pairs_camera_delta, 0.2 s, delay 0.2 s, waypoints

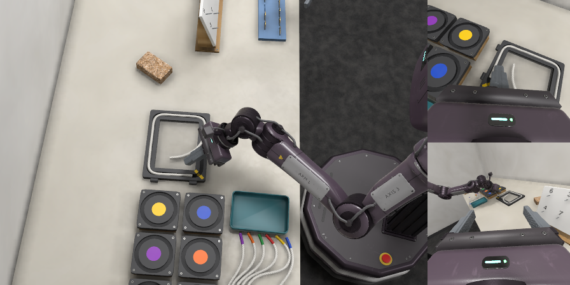R 218 -424 1603, -53 81 -25, -82 -43 37, 110. L -67 50 1530, -72 48 50, -29 -86 42, 0. Camera 1467, 3 -44 -90

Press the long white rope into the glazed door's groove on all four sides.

R: position x=+0 y=+0 z=+0 rotation rx=+0.1 ry=+0.0 rz=+0.0 | L: position x=-10 y=+6 z=+2 grip=+1
